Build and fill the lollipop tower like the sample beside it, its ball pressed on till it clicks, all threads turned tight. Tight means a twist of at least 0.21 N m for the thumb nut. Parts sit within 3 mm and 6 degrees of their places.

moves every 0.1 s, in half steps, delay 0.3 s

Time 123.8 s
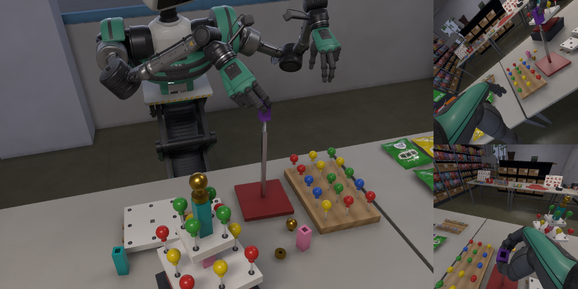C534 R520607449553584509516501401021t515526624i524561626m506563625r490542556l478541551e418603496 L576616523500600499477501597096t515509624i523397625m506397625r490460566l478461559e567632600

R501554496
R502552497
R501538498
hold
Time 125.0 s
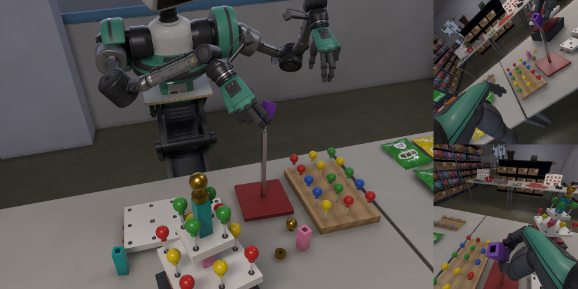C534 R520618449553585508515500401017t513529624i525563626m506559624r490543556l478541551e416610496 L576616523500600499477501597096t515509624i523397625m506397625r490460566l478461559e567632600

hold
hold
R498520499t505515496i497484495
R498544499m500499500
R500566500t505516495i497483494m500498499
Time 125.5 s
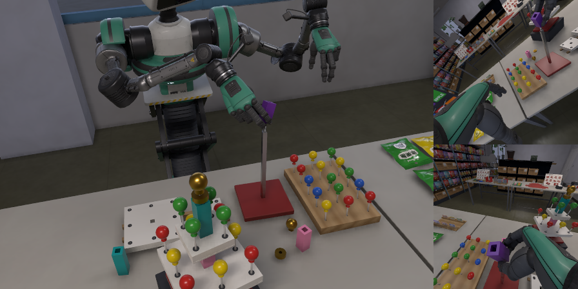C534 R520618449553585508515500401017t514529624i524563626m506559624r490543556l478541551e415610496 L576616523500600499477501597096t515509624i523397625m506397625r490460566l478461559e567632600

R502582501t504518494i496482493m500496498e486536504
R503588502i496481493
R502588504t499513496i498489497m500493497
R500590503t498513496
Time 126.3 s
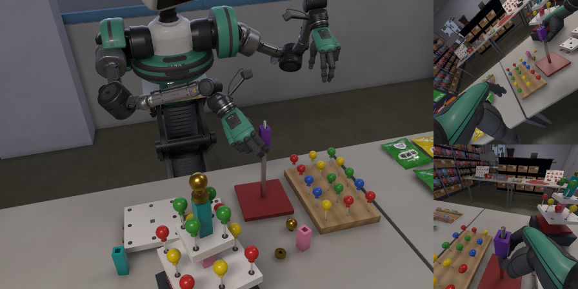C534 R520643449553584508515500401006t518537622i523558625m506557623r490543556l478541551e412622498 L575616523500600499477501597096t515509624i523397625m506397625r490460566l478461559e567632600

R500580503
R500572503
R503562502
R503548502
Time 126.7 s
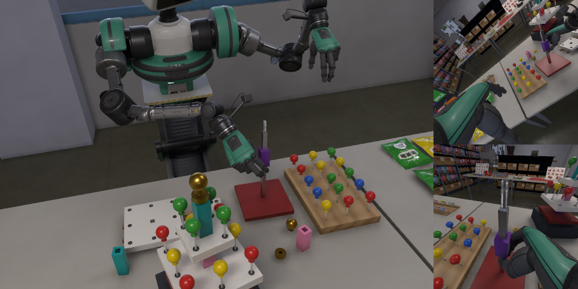C534 R520659449553584508515500401006t518536622i524558625m506557623r490543556l478541551e411629500 L575616523500600499477501597096t515509624i523397625m506397625r490460566l478461559e567632600

R500536503
R502524501
R502514501
Rt501514495i497489496
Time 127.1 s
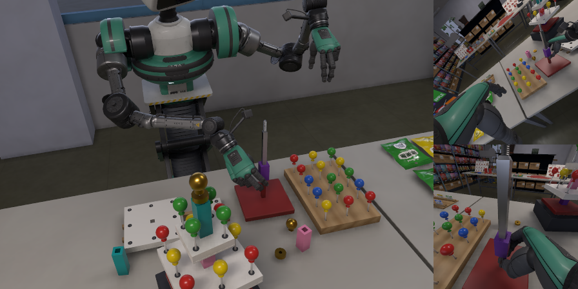C534 R520673449553584508515500401006t518536622i524558625m506557623r490543556l478541551e411633503 L575616523500600499477501597096t515509624i523397625m506397625r490460566l478461559e567632600

hold
Rt501510496i498491497m500498499
R500508500502498501500t500504499i500497499m500499500
Rt500499500i501500500m500501500
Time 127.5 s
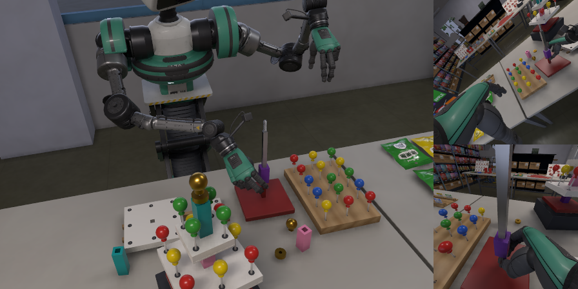C534 R520674449553584508515500401006t518536622i524558625m506557623r490543556l478541551e412634503 L575616523500600499477501597096t515509624i523397625m506397625r490460566l478461559e567632600

Rt499499500i501501500
R497500500t500498500i500502500m500503500
R483488499500502500500t500498500i500502500m500503500
R461476494t499494501i500507500m500507501r500499501l500499501
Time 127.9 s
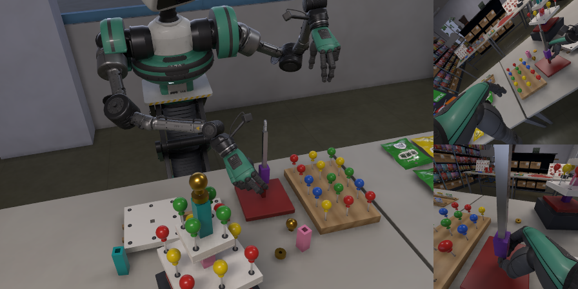C534 R520675449553584509516500401008t518535623i524559626m506557623r490543556l478541551e412634503 L575616523500600499477501597096t515509624i523397625m506397625r490460566l478461559e567632600

R435472492499500502500t498487501i500515499m500513501r500499502e436494485
R414474493t498482501i500521498m500517501r500498506l500499504e416494487
R405482501501498506500t499480501i499519499m500518501r500499504e410498495
R402490511500498510500t499480501i499515501m500518501l501499506e409498502
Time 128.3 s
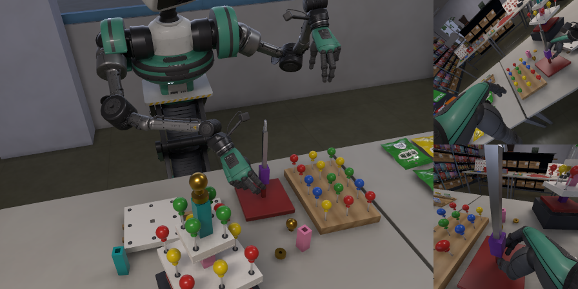C534 R516673449553585508515500401015t517532623i524563626m506561624r490542556l478541551e407635503 L576616523500600499477501597096t515509624i523397625m506397625r490460566l478461559e567632600

R401498518498498512500t499481500i500513501m500518500r500501504e410494507
R401500521498498512500t500482499i500514500m500518500l501499504
R400500523498498512500t500488499i500510500m500514500
R400500523500498513500i500507500r500500502
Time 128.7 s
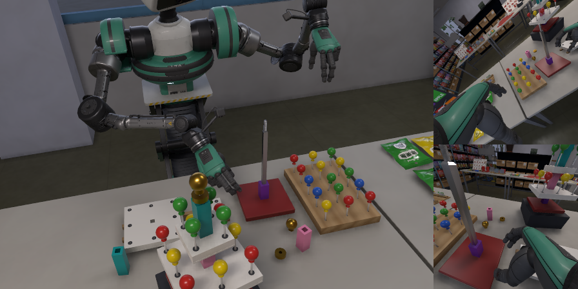C534 R496669449549587508516500401062t515509625i524587625m506584625r490541561l478540556e389634501 L575616523500600499477501597096t515509624i523397625m506397625r490460566l478461559e567632600

R403500520500498513500
R411498519498498512500r500499501e426474523
R429500515500498510500
R451500510501498506500
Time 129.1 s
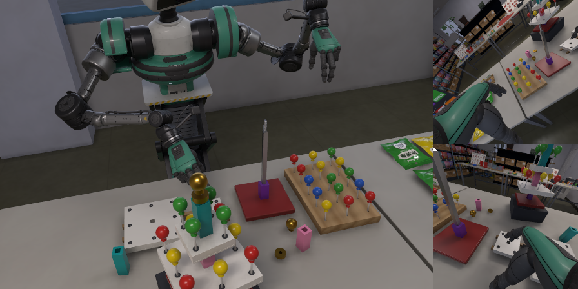C534 R476670453543590507516500401096t515491624i524602625m506602626r490541564l479539559e369632505 L576616523500600499477501597096t515509624i523397625m506397625r490460566l478461559e567632600

R475498506500498503500
hold
R500500500
hold
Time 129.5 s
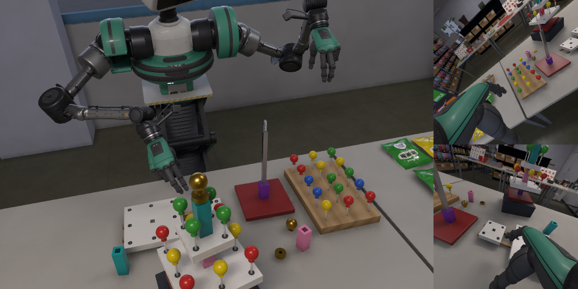C534 R458669457536593507517501402096t515490624i524601626m506604626r490540566l479539560e357628510 L575616523500600499477501597096t515509624i523397625m506397625r490460566l478461559e567632600

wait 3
R501500498
hold
R500500500
hold
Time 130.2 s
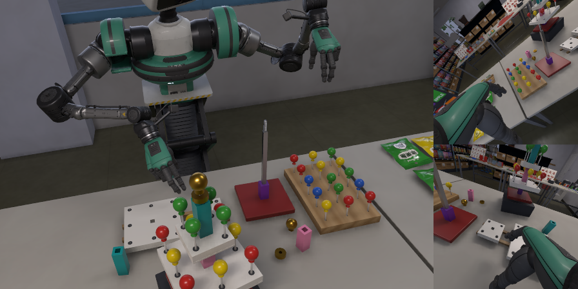C534 R457669457535593507518501402096t515490624i524601626m506604626r490540566l479539560e356627510 L575616523500600499477501597096t515509624i523397625m506397625r490460566l478461559e567632600

hold
B502503500
B507511500
B513523500
B520534500
B526543499
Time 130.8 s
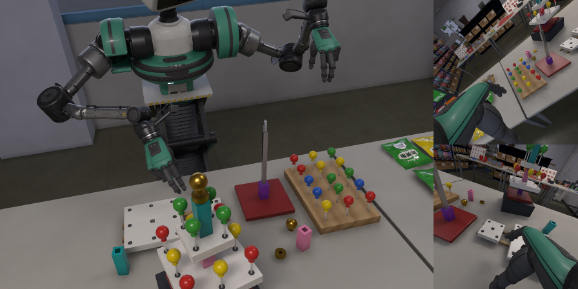C534 R457669457535593507518501402096t515490624i524601626m506604626r490540566l479539560e356628510 L576616523500600499477501597096t515509624i523397625m506397625r490460566l478461559e568632600

B529549499
B530552499
B530551500
B528547500
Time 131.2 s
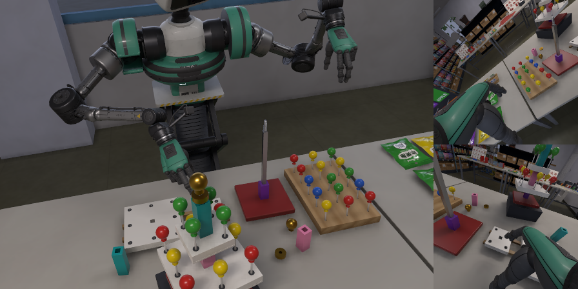C534 R472669452535593507518501402096t515490624i524601626m506604626r490540566l479539560e371628505 L590615518500600499477501597096t515509624i523397625m506397625r490460566l478461559e583632595

B524540499
B519532499
B513521500
B506509500
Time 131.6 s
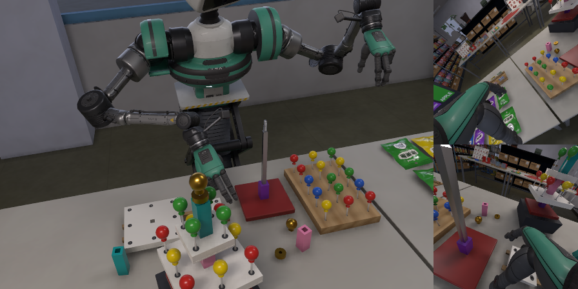C534 R497670444535593507518501402096t515490624i524601626m506604626r490540566l479539560e396628497 L616616509500600499477501597096t515509624i523397625m506397625r490460566l478461559e607632587

hold
hold
hold
hold
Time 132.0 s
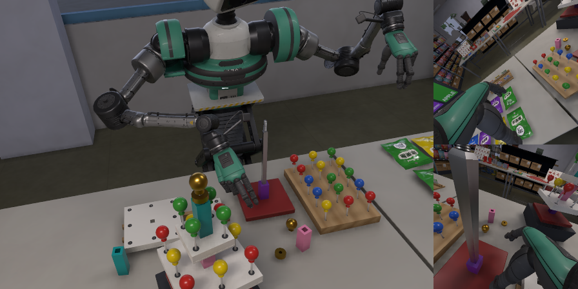C534 R508670440535593507518501402096t515490624i524601626m506604626r490540566l479539560e407628493 L627616505500600499478500597096t515509624i523397625m506397625r490460566l478461559e618632583

hold
hold
hold
hold
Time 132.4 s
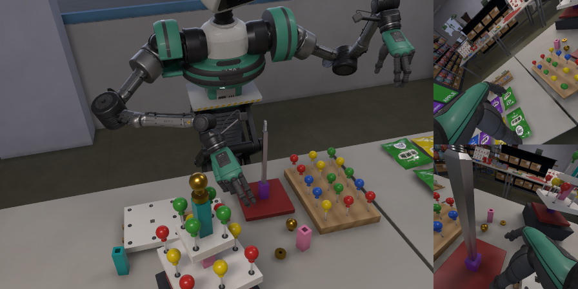C534 R507669440535593507518501402096t515490624i524601626m506604626r490540566l479539560e406628493 L626616506500600499478501597096t515509624i523397625m506397625r490460566l478461559e618632583

hold
R478500495
R453500491
R429502487
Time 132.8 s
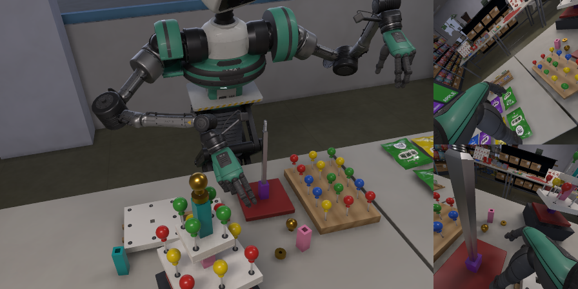C534 R507669440535593507518501402096t515490624i524601626m506604626r490540566l479539560e406628493 L626616506500600499478501597096t515509624i523397625m506397625r490460566l478461559e618632583

R411502483500502500500
R401502480
R398502480500502503500
R399502479
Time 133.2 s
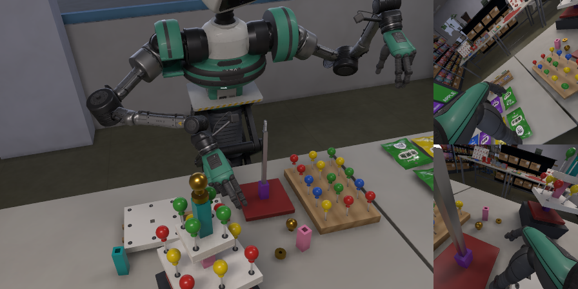C534 R498670438535593507518501402096t515490624i524601626m506604626r490540566l479539560e400625497 L626616506500600499478501597096t515509624i523397625m506397625r490460566l478461559e618632583

R401502480
R399504479
R399502479500502500500
R398502480
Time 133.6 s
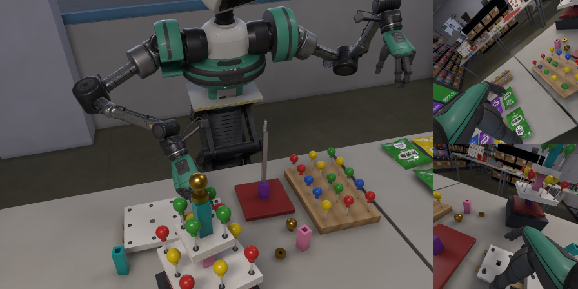C534 R476670434535594507516501401096t515490624i524601626m506604626r490540566l479539560e388618507 L626616506500600499478501597096t515509624i523397625m506397625r490460566l478461559e618632583

R398502480500502503500
R399502479
R401502480
R399502479
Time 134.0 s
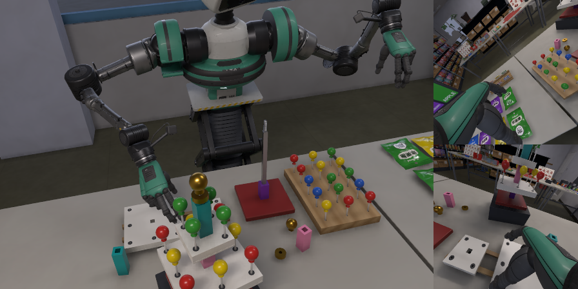C534 R454671429535593506515501401096t515490624i524601626m506604626r490540566l479539560e381611516 L626616506500600499478501597096t515509624i523397625m506397625r490460566l478461559e618632583

R399504479500502500500
R404510482
R416516484500502503500
R446528490
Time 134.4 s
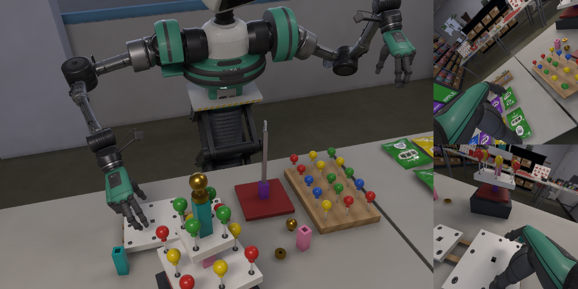C534 R432671425534594506514501401096t515490624i524601626m506604626r490540566l479539560e378606521 L626616506500600499478501597096t515509624i523397625m506397625r490460566l478461559e618632583

R478534495
R494524498
hold
hold
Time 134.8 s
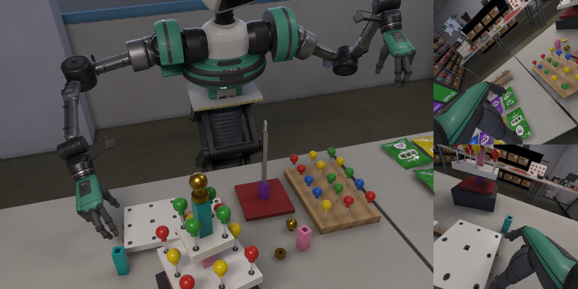C534 R415674422534594506513502401096t515490624i524601626m506604626r490540566l479539560e377607521 L626616506500600499478501597096t515509624i523397625m506397625r490460566l478461559e618632583

hold
hold
L497502495499500502500
L492504488498500506500
L484506482498500509500e498508483
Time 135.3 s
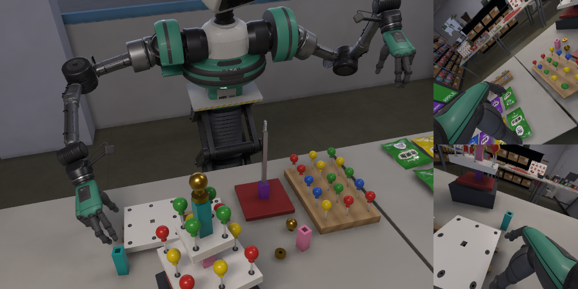C534 R414678421534594506513502401096t515490624i524601626m506604626r490540566l479539560e378608521 L626616506500600499478501597096t515509624i523397625m506397625r490460566l478461559e618632583

L477506474497498513500e497512475
L467508464496498518500e497512472
L459508455497498520500e496512466
L451508449495500522500e494514457
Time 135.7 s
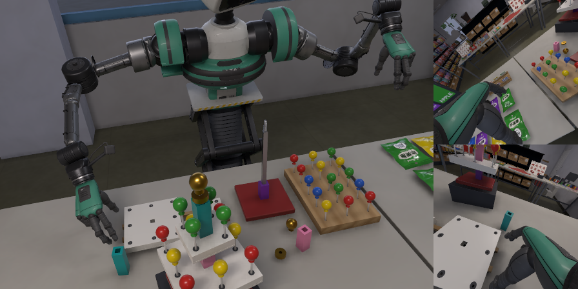C534 R414678421534594506513502401096t515490624i524601626m506604626r490540566l479539560e378608521 L624617503496600498478501597096t515509624i523397625m506397625r490460566l478461559e618633581

L442504444496500525500e493514451
L429502438497502526500e492510445
L420496434497502526500e490506438
L410494431499502527500e486506430
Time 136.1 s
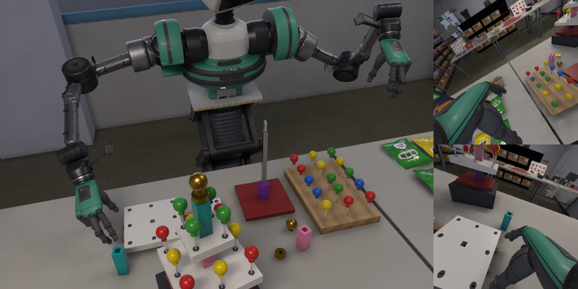C534 R414678421534594506513502401096t515490624i524601626m506604626r490540566l479539560e378608521 L615618494482598496477500597096t515509624i523397625m506397625r490460566l478461559e617635574

L402492424500502528500e480506423
L392490417503500528500e471502411
L380486413506500528500
L366480414507500523500
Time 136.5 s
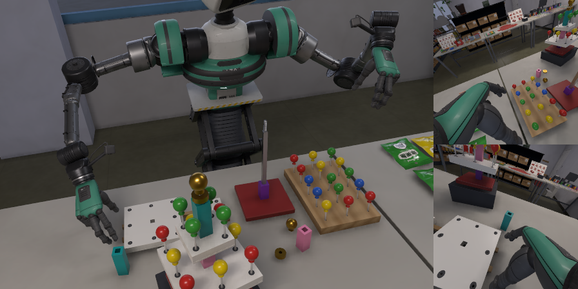C534 R414678421534594506513502401096t515490624i524601626m506604626r490540566l479539560e378608521 L597618479463593495479496598096t515509624i523397625m506397625r490460566l478461559e615636560

L354472420506502518500e450476396
L345468431507502511500e446462401
L341466446505502504500e444452407
L342466458502500497500e442444416
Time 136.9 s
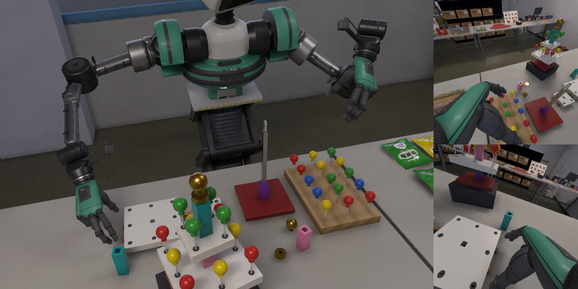C534 R414678421534594506513502401096t515490624i524601626m506604626r490540566l479539560e378608521 L570615461445584500481488597096t515509624i523397625m506397625r490460566l478461559e607635539

L348472469501498493500e442436426
L358476479499496489500e443430437
L372480488497496485500e443430447
L387486492492494484500e444432458
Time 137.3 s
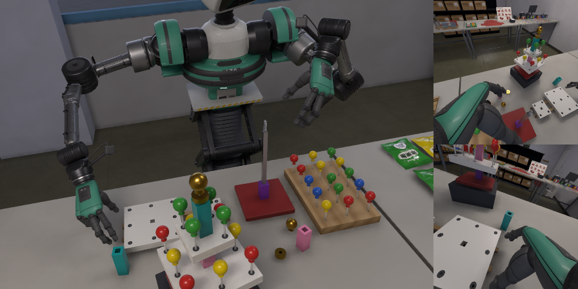C534 R414678421534594506513502401096t515490624i524601626m506604626r490540566l479539560e378608521 L536608448443582506484482597096t515509624i523397625m506397625r490460566l478461559e595625518

L404490495491492483500e448436469
L420494498488492483500e455442477
L437498499488492486500e460450483
L450498499490494487500e466458488
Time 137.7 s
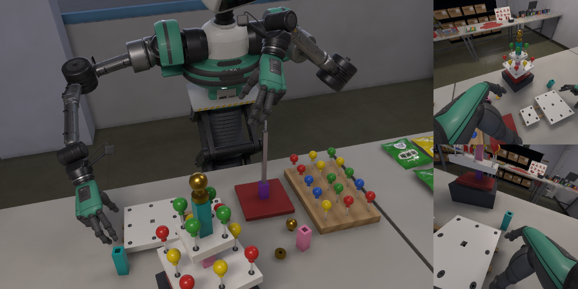C534 R414678421534594506513502401096t515490624i524601626m506604626r490540566l479539560e378608521 L508604444452588503479486597096t515509624i523397625m506397625r490460566l478461559e583609506

L463498499490496490500e475466493
L476500499493496492500e482478496
L487498500e488486498
L496498502498498499500
